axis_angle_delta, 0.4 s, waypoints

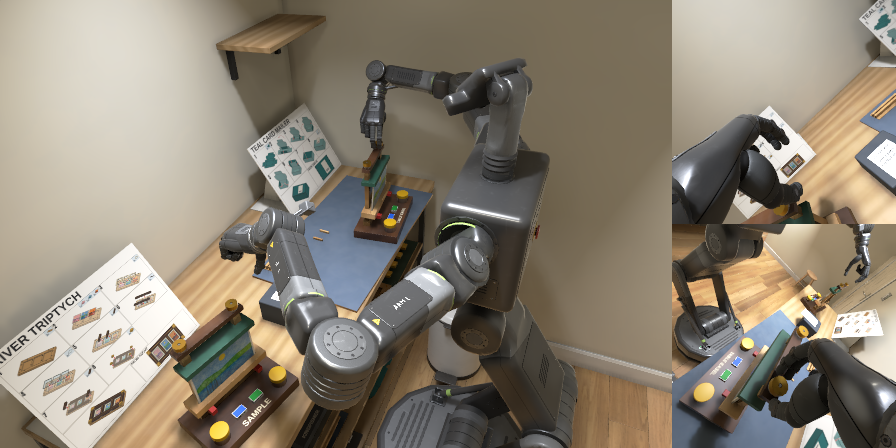R 449 -447 1118, 0 0 -100, -21 98 0, 34, tips 14 22 124, 24 71 125, 6 72 126, -10 40 66, -22 39 60. L 457 285 1176, 26 -5 -96, -94 20 -26, 55, tips 15 -12 124, 24 -82 125, 7 -82 125, -10 -40 66, -22 -39 60. Base. Camera -129 891 1860, 40 -70 -59, -89 -45 -7

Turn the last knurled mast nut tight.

right position: -0.4 -0.2 0.0; rotation: -0.67 0.51 -0.54 0.3; gripper: 1.9; thumb: 0.1 1.0 0.0; index: 0.0 -0.9 0.0; middle: 0.0 -0.9 0.0; ring: 0.0 0.0 0.0; little: 0.0 0.0 -0.1
left position: 0.0 0.0 0.0; rotation: -0.09 0.97 0.24 0.5; gripper: 5.5; thumb: 0.0 0.0 0.0; index: 0.0 0.0 0.0; middle: 0.0 -0.1 0.0; ring: 0.0 0.0 -0.1; little: 0.0 0.0 0.0
base: 0.0 0.0 0.0
